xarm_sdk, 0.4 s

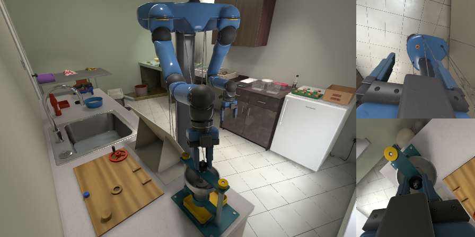R 762 -250 239, 25 -4 -97, -15 -99 0, 32. L 227 205 77, 10 0 -99, 0 -100 0, 94. Base. Camera 1146 -450 634, -85 26 -46, 30 95 -2
right.set_servo_cartesian([761.9, -250.1, 239.0, 179.9, -14.5, -8.8])
right.set_gripper_position(289)
left.set_servo_cartesian([226.6, 205.3, 76.7, 179.8, -5.8, 0.0])
left.set_gripper_position(850)
base.move(0.0, 0.0, 0.0)

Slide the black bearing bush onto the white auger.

right.set_servo_cartesian([761.1, -249.7, 220.0, 179.9, -14.6, -8.8])
right.set_gripper_position(12)
left.set_servo_cartesian([226.5, 205.3, 76.7, 179.8, -5.8, 0.0])
base.move(-0.1, -0.1, 0.0)
